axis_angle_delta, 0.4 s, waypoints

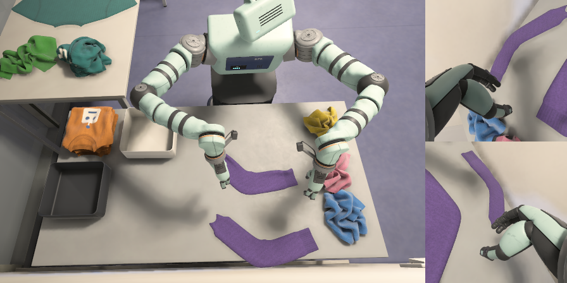R 621 -134 922, -20 -5 -98, 94 25 -21, 39, tips 12 13 105, 18 65 106, 4 65 106. L 670 157 921, -17 3 -99, -97 17 17, 39, tips 13 -14 104, 18 -65 105, 3 -66 106. Base. Camera 902 -149 1797, -42 -1 -91, 3 100 -3

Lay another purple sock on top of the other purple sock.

right position: 11.0 0.1 -9.6; rotation: 0.13 -0.71 -0.69 15.4; gripper: 4.0; thumb: 0.0 0.0 0.0; index: 0.0 0.0 0.0; middle: 0.0 0.0 0.0
left position: 11.4 1.5 -9.6; rotation: -0.04 -0.72 0.69 16.0; gripper: 4.0; thumb: 0.0 0.0 0.0; index: 0.0 0.0 0.0; middle: 0.0 0.0 0.0
base: 0.0 0.0 0.0
